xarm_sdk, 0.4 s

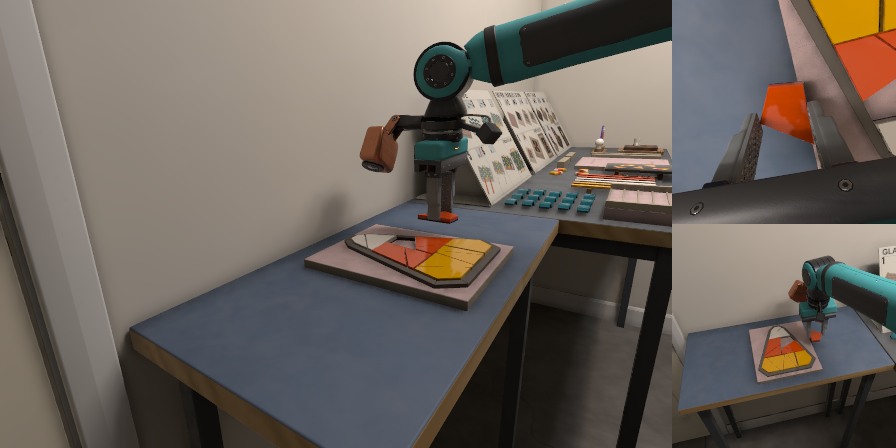R 637 294 53, 0 -1 -100, -24 97 -1, 41. Camera 229 828 229, 77 -57 -29, -61 -79 -4
arm.set_servo_cartesian([637.3, 293.5, 53.5, -179.5, 0.0, -166.2])
arm.set_gripper_position(318)

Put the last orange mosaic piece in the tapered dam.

arm.set_servo_cartesian([634.4, 331.8, 53.1, -179.6, 0.0, -124.5])
arm.set_gripper_position(240)
